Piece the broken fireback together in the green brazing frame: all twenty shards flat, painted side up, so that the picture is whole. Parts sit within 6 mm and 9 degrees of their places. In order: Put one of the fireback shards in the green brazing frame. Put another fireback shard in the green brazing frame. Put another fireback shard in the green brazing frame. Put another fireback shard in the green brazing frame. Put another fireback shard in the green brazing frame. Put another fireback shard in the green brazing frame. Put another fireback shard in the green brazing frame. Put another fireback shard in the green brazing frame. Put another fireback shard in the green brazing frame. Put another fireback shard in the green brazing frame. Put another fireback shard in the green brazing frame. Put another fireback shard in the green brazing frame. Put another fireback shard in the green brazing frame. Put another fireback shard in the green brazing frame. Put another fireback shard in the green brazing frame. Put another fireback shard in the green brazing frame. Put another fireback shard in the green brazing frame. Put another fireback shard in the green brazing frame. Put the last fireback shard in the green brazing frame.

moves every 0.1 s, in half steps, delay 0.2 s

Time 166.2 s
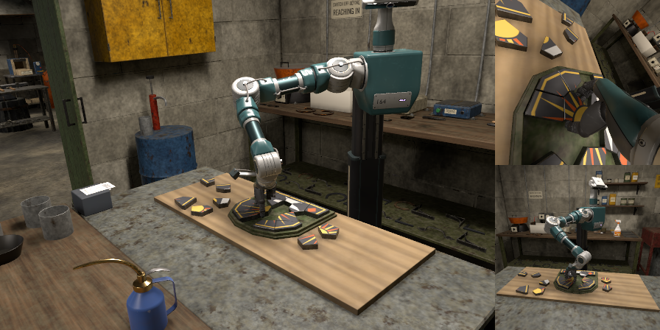C519 R502647569501600501491499600051t517515625i523583625m506579625r490542556l478541551e495555608

R502498503t500520497i500490500m500490498
Rt501500500i500500501m500499500
Rt500499500i500501500m500501500
R503496500t500499500i500502500m500502500
Rt500499500i500502500m500502500
Rt500499500i500503500m500503500
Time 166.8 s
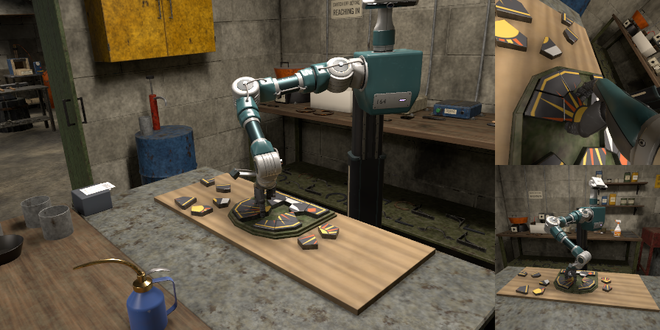C519 R502647569500600501491499600055t517512625i523584626m506580626r490542556l478541551e495555608

Rt500491500i500508500m500508500r500500503l500499502
Rt499490500i500509500m500509500r500499504l501497503
Rt499493500i500505500m500505500r501497504l501498505
Ri500499500r500499505
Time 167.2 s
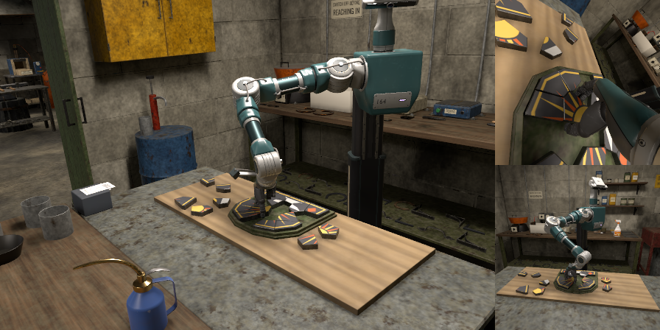C519 R502647569500600501491499600062t516510625i524589626m506585626r490542557l478541552e495555608

R502496503t499501500i500496500
R502490503r500500504l500500502
R497476502r500500502l500500502
R491456504m501500500r500500502
